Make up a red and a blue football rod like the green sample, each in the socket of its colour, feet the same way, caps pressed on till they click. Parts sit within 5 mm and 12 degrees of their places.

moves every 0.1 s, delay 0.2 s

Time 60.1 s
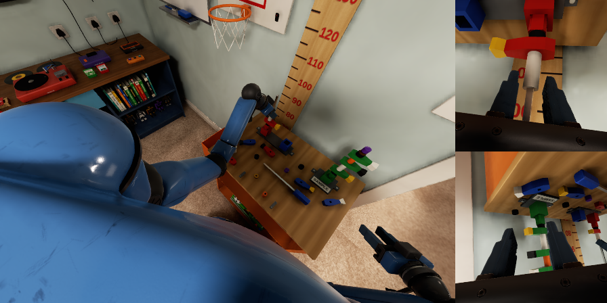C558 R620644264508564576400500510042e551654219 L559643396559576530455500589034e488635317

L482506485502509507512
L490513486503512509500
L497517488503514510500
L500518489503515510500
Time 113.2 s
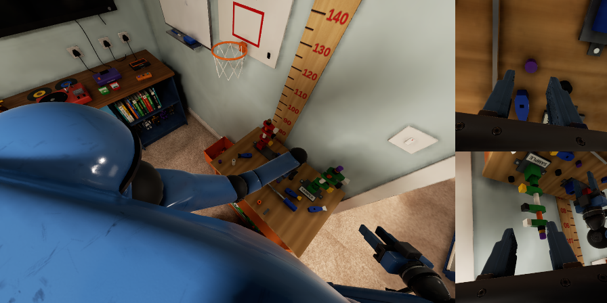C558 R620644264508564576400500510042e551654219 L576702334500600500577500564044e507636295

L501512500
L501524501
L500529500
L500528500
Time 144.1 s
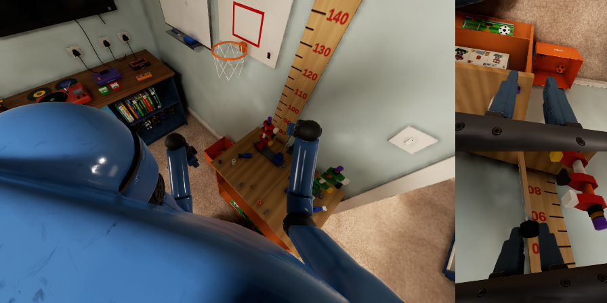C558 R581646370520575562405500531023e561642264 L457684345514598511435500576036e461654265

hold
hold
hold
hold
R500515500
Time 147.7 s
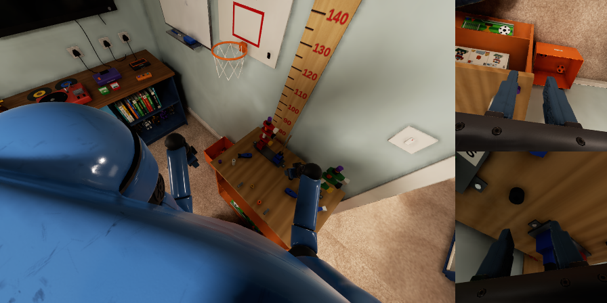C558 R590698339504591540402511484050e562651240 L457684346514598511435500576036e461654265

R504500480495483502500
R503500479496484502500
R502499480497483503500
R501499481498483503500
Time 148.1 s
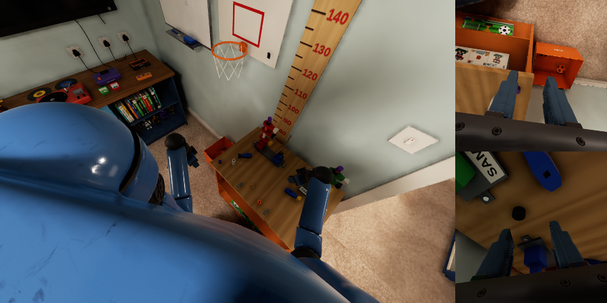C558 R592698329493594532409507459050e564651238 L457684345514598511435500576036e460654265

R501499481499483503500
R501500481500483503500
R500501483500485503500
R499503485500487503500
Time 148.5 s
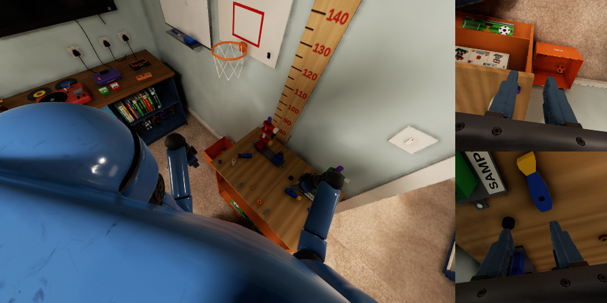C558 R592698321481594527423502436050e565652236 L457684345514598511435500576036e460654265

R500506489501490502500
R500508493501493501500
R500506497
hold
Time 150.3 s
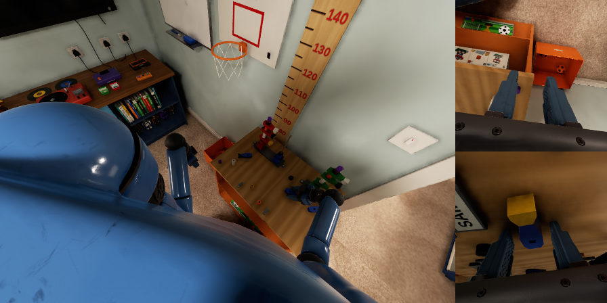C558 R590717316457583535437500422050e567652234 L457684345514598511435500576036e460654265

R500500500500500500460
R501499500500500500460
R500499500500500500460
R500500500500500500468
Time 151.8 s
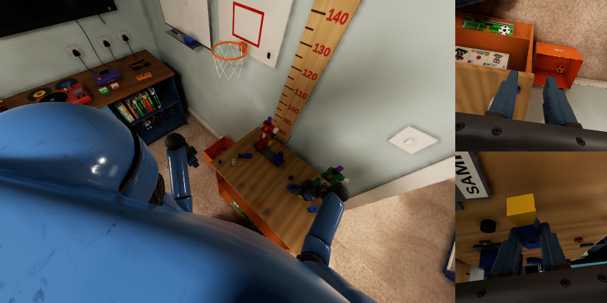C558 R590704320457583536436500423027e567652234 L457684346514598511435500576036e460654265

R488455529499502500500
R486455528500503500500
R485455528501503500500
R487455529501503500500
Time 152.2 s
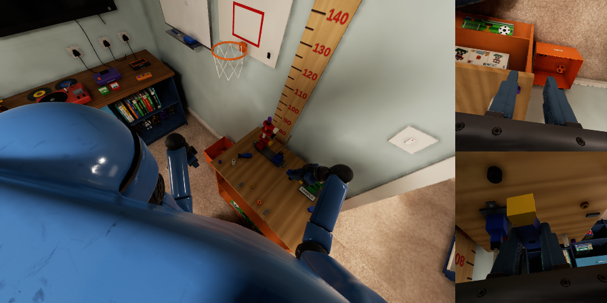C558 R585684333459584536433500425027e569650242 L457684345514598511435500576036e460654265

R490456531500503500500
R493457533500503501500
R498459536500503501500
R502461537501503500500
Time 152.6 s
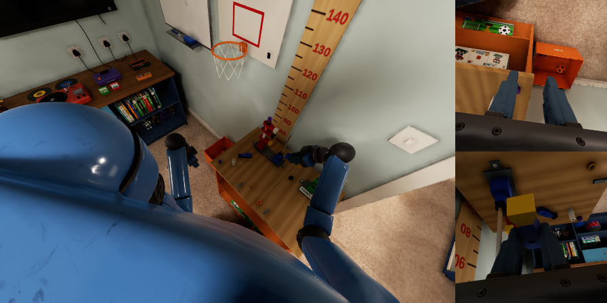C558 R579664346461584538430500429027e571645254 L457684346514598511435500576036e461654265

R504465536501503500500
R504470533
R504482526501502500500
R502494517
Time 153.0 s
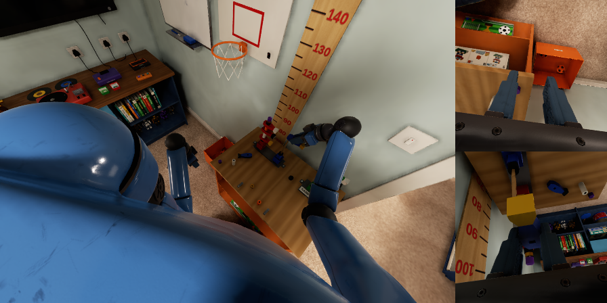C558 R580648362462583540427500432027e576635270 L457684345514598511435500576036e460654265

R501499508
hold
hold
hold
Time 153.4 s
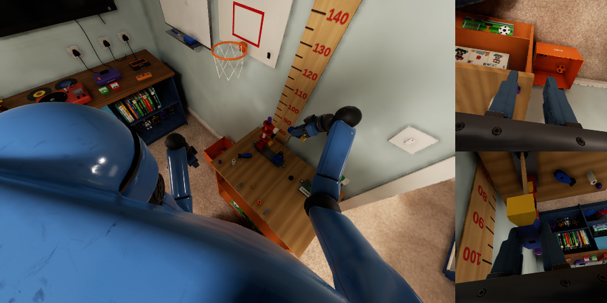C558 R581645368463583541426500433027e577630276 L457684345514598511435500576036e460654265

R500504500
R500509501
R500514500
R500516499
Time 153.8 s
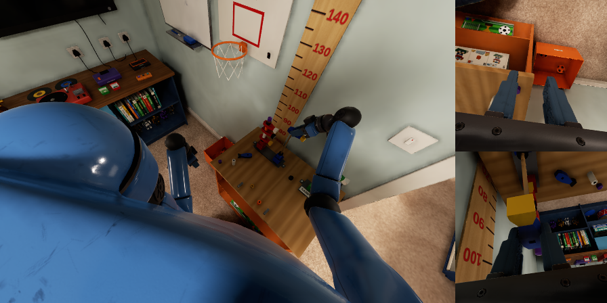C558 R581646369463583541426500433027e577630276 L457684345514598511435500576036e461654265

R500510499
hold
hold
hold
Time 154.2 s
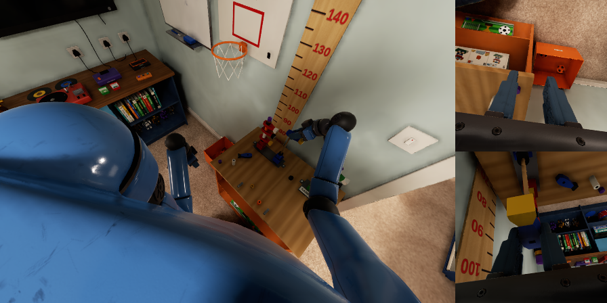C558 R581651368463583541426500433027e576632275 L457684345514598511435500576036e460654265

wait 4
R499513500
R499527500
R500537500
R501541499
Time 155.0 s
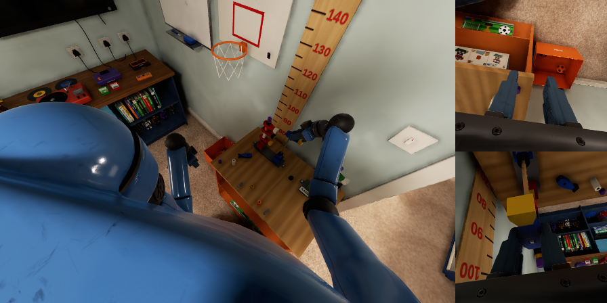C558 R581655369463583541426500433027e576632274 L457684345514598511435500576036e461654265

R500543499500501500500
R500543500
R500541500500500500500
R500538499
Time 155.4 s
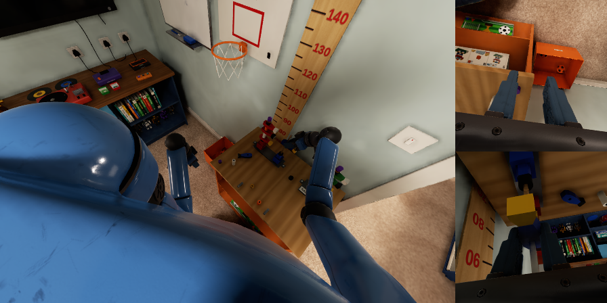C558 R581673369463583541426500433027e575635270 L457684345514598511435500576036e460654265

R500532499
R500524500500500500515
R500515500
R500507500
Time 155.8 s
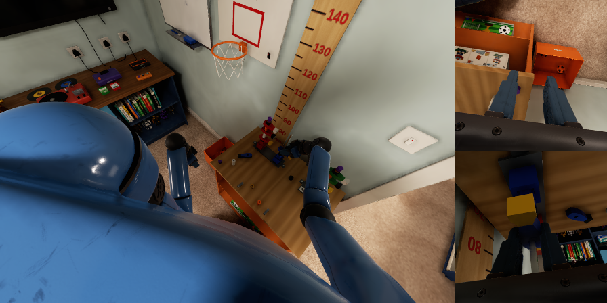C558 R581689368462583541426500433027e574636269 L457684345514598511435500576036e460654265

hold
hold
hold
hold
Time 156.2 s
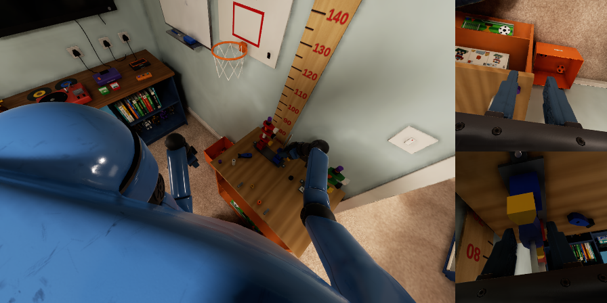C558 R581692369462583541426500433042e575636270 L457684345514598511435500576036e460654265

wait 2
R508496490
R515490481
R513476481502501501500
R505462487503501501500
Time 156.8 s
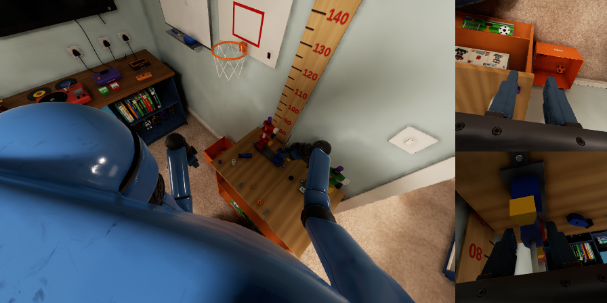C558 R583691366463583541426500433042e575636268 L457684345514598511435500576036e461654264

R495454491503501501500
R487451493503501502500
R483450492504501502500
R482451489504501502500
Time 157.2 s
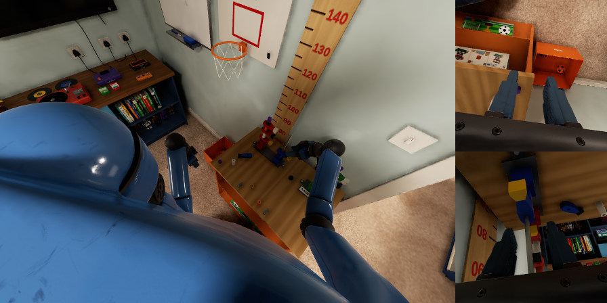C558 R584674360462581545425502434042e574641262 L457684346514598511435500576036e460654265

R481452485503501502500
R479454482503501501500
R474458481
R468464483501500501500
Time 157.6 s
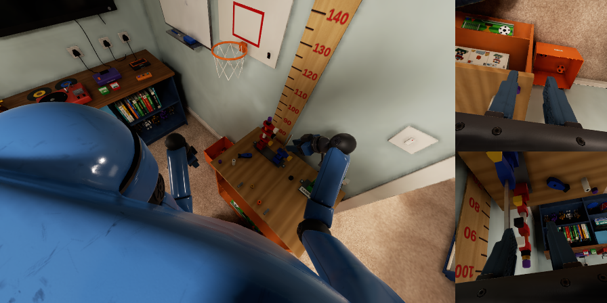C558 R576653354461577551423504436042e572643259 L457684345514598511435500576036e460654265

R459478491499500502500
R453493501497500502500
R455509512495499501500
R459522519494498500500
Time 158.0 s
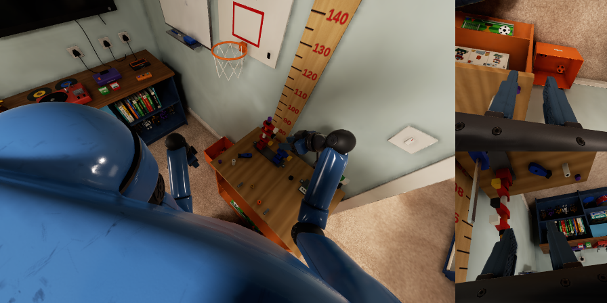C558 R561640349461576551423503437042e567644258 L457684346514598511435500576036e460654265

R463530521494497499500
R466534520495497498500
R467537517495497497500
R468538514495497496500
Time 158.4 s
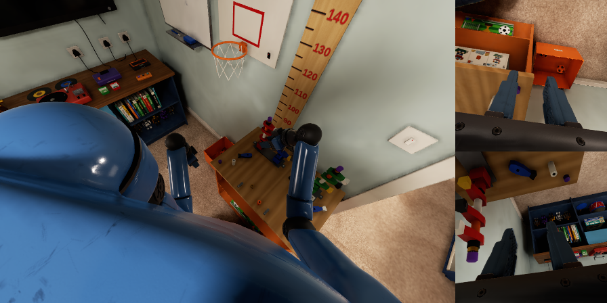C558 R543650356460581543425498434042e560643262 L457684345514598511435500576036e461654265

R468539511495497495500
R467540508496496495500
R467542504496495495500
R469542501496495494500
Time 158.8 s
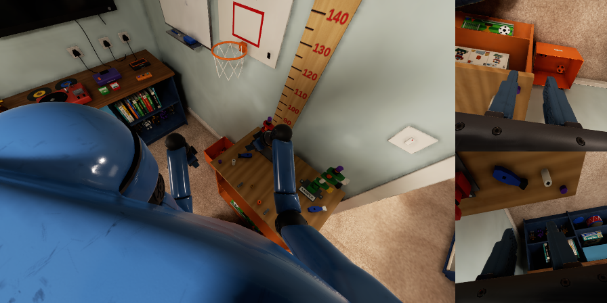C558 R528667362464587534428497431042e554641266 L457684345514598511435500576036e460654265

R473540499497496494500
R477536497498496495500
R485529496499497497500
R492520497499498498500
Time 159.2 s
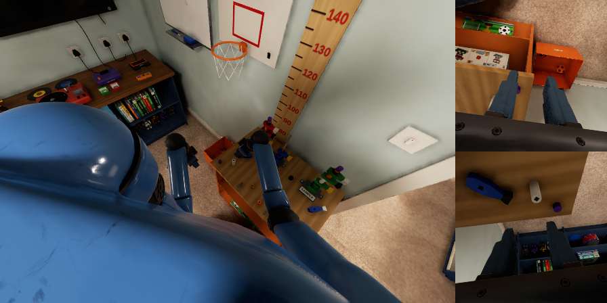C558 R515686362469591527433499426042e548639268 L457684345514598511435500576036e461654265

R497511498
hold
hold
hold
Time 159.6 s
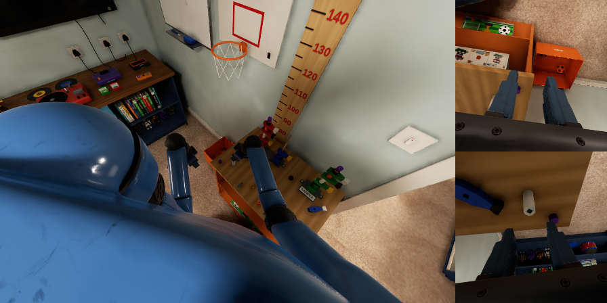C558 R512693362471592525435500424042e545638268 L457684345514598511435500576036e460654265

R497505501503500504500
R494511502506499508500
R494516503508499511500
R495519504510499512500
R497521504510501511500
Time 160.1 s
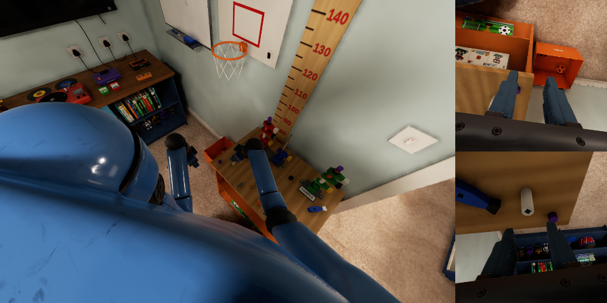C558 R511696362465589529435499424042e546640267 L457684345514598511435500576036e461654265

R499522502509502509500
R501519501506502506500
R502517500503502503500
R501509500
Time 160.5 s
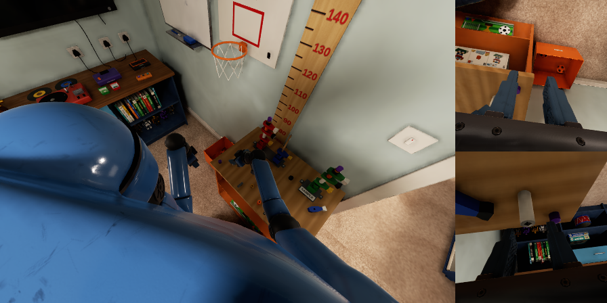C558 R509705364452578541435500424042e549643262 L457684345514598511435500576036e460654265

hold
R500500500
R500500500500500500460
R500499500500500500460
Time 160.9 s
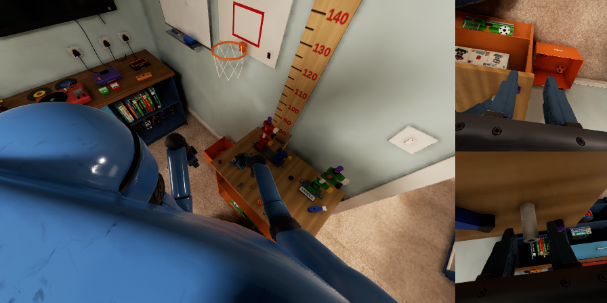C558 R510709364451575544434500425042e549643262 L457684345514598511435500576036e460654265

R500499500500500500460
hold
hold
R500500500500500500469
hold
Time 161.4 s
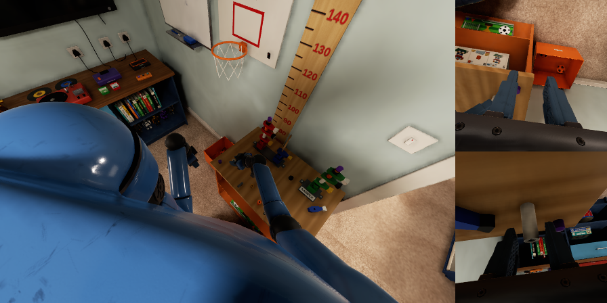C558 R510709364451575544434500425031e549643262 L457684345514598511435500576036e460654265

hold
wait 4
R500487500
R502473501500501500500
R513464504500505499500
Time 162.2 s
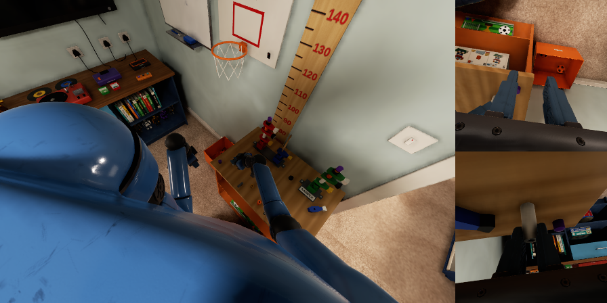C558 R510709364451575544434500425019e549643262 L457684345514598511435500576036e461654265

R526461507499509499500
R535460509499513499500
R539462509499515499500
R540464508499515499500
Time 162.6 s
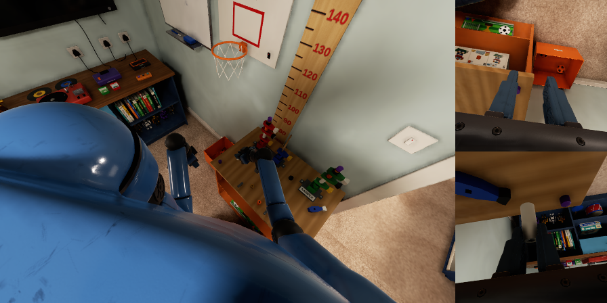C558 R518693366456576548426500432019e551645259 L457684345514598511435500576036e461654265

R540464507500515499500
R539463507500515499500
R539462507500514499500
R539461506500514499500
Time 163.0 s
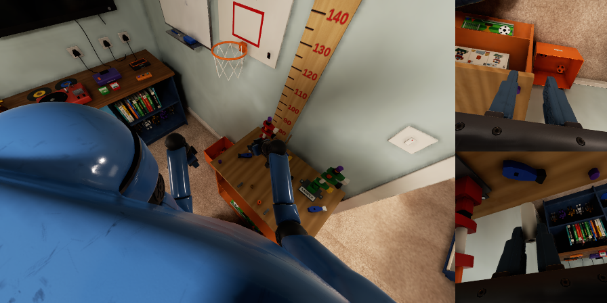C558 R535676369469577556413501451019e554645258 L457684345514598511435500576036e460654265

R539462505500514500500
R538462505501514500500
R538462503501513500500
R539461501501513500500
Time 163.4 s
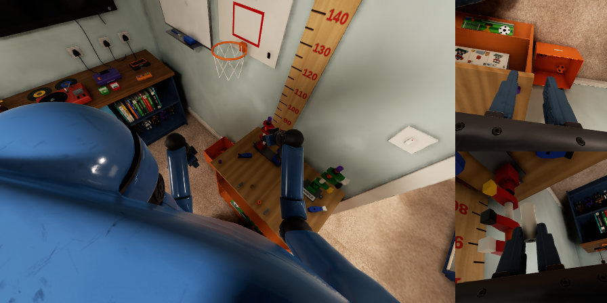C558 R552659372482577561404501471019e558644261 L457684345514598511435500576036e460654265

R539463499501514500500
R538466497501514501500
R535472495501513501500
R527484495501510500500
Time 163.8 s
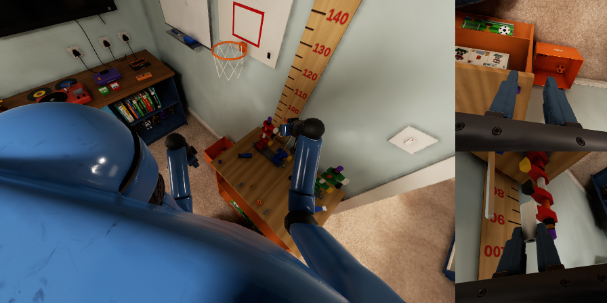C558 R570643372495576565400501492019e562640266 L457684345514598511435500576036e460654265

R518496496500507500500
R509500498
hold
hold
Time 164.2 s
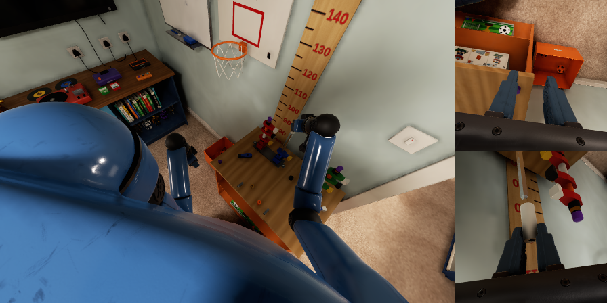C558 R580637370503576565400500505019e565639268 L457684345514598511435500576036e460654265

hold
R500500500
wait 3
R500505500
R500510499
R500514499
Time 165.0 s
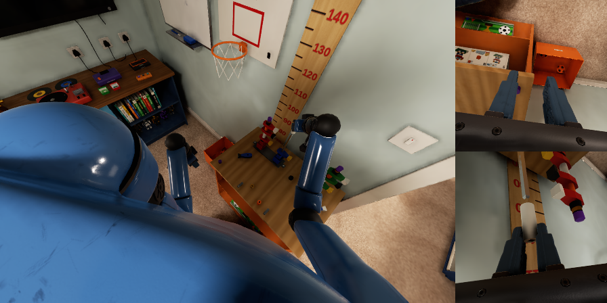C558 R580637370503576565400500505019e565639268 L457684345514598511435500576036e460654265

R500515500
R500510500
R500503500501500500500
hold
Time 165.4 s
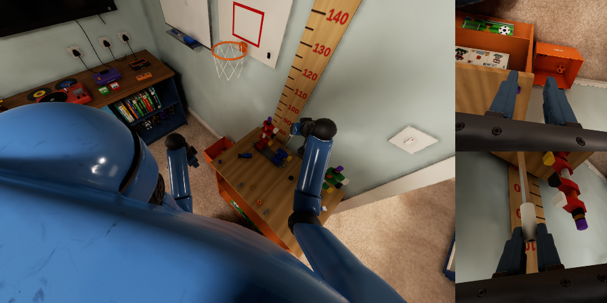C558 R581643370503576565400500505019e565641265 L457684345514598511435500576036e460654265

hold
hold
hold
R500515500
R500532500
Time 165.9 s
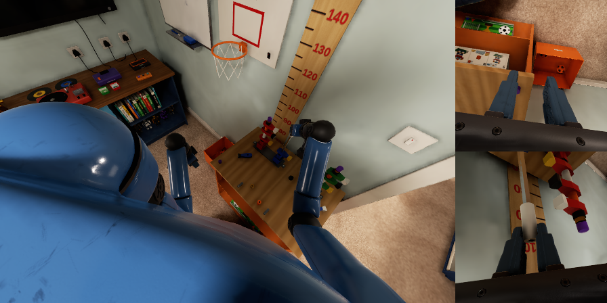C558 R581644370503575566400500505019e565641265 L457684345514598511435500576036e460654265

R500543499
R500546499
R500547500
R500544500
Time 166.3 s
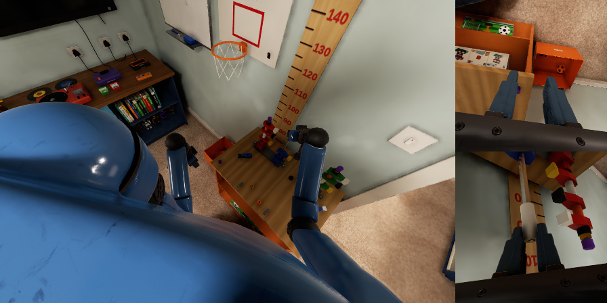C558 R581656370503575566400500505019e564644260 L457684345514598511435500576036e461654265

R499537499
R499528499500500500515
R500517499
R500508500
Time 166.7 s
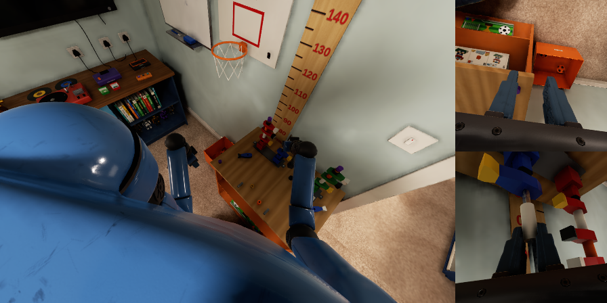C558 R580675370503575566400500505019e563646255 L457684345514598511435500576036e460654265

R500503500
hold
hold
hold
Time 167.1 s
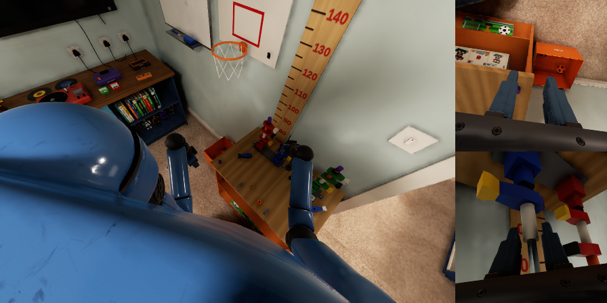C558 R580680370503575566400500505034e562647254 L457684345514598511435500576036e460654265

hold
hold
R500499500
hold
R500499500
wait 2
R499495487 L507504509499503501510
R500492473499500500500 L515509519499507502500
R506496461496501500500 L523512527499511502500
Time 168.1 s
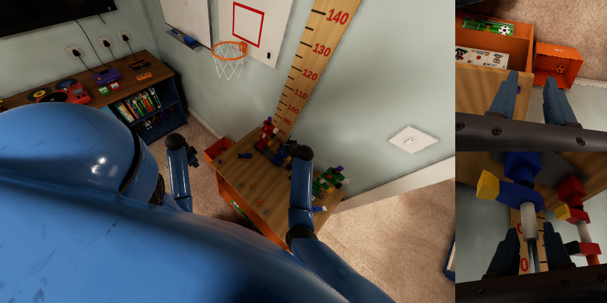C558 R580680370503575566400500505034e563647254 L457684345514598511435500576036e460654265

R514500454493501499500 L530514531498513503500
R520504450491501499500 L536513532498513503500
R522506449489501499500 L539512530499513503500
R520507448488502499500 L541511527499513503500
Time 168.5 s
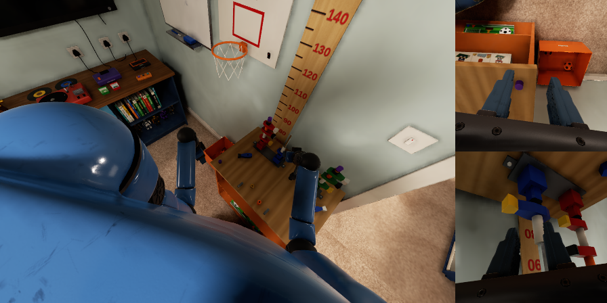C558 R583678355504579562400501506034e562650243 L467689357511599507448500585046e460654276

R518506447487502500500 L543509524499513503500
R516504446487501500500 L544508521499513503500
R515503445488501500500 L546508517500513502500
R516503445488501501500 L547507514500512502500
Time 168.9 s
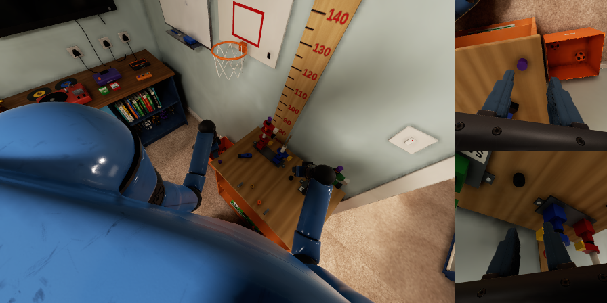C558 R592680332506588547400503508034e561653233 L485694369507600502466500594046e464651291

R517502446489501502500 L547506510500512503500
R519502447490501502500 L545507507500512503500
R520502448491501501500 L539508504500510502500
R520501449492501501500 L528508502500507501500
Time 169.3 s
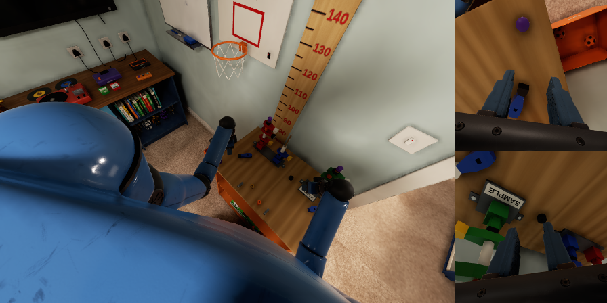C558 R599681308506595532400503509034e559654224 L506698375503600500484500599046e473647302

R521501449493501502500 L518508500500505501500
R522502449495501502500 L509505499
R521503450496500502500
R520503453
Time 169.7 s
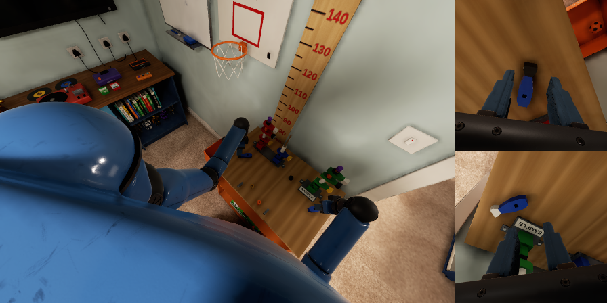C558 R608682286504598521400502510034e555654219 L519702376499600500496500600046e480643307

R519504458
R515504467
R510503477
R506502488
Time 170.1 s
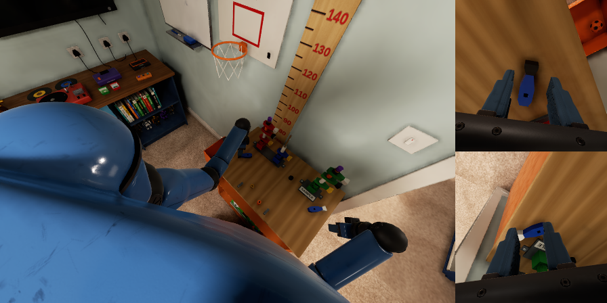C558 R617683266502598518400500510034e552654217 L519702376500600500497500600046e481643307

R502500496499501500500
hold
R500500500
L500500500
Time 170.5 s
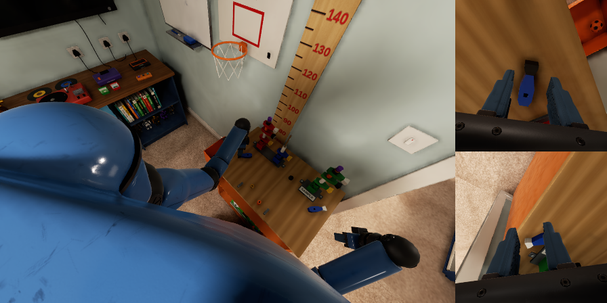C558 R620684260502598518401500510034e551654217 L519702376500600500497500600046e481643307

hold
L500506500
L500518501
L500527501
L500530500
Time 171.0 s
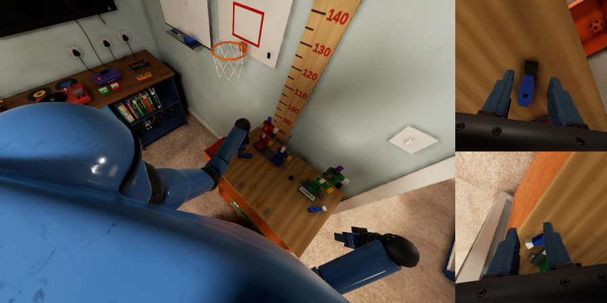C558 R620684260502598517401500511034e551654217 L519703376500600500497500600046e481643307

L500526500
L500520499
L499512499
hold
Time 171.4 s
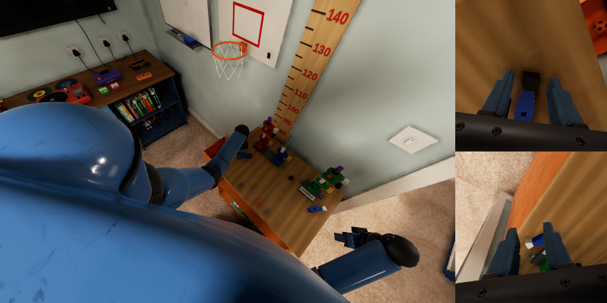C558 R620684259502598517401500511034e551654217 L519716377500600499497500600046e481642308

L500500500
L500500500500500500460
L500500500500500500460
L500499500500500500460
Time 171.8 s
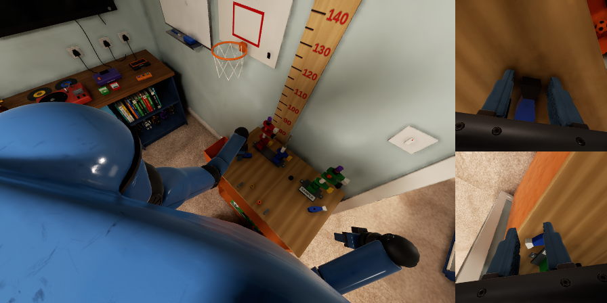C558 R620684260502598518401500511034e551654217 L519719376500600500497500600046e482642308

L500499500500500500460
L500500500500500500473
hold
hold
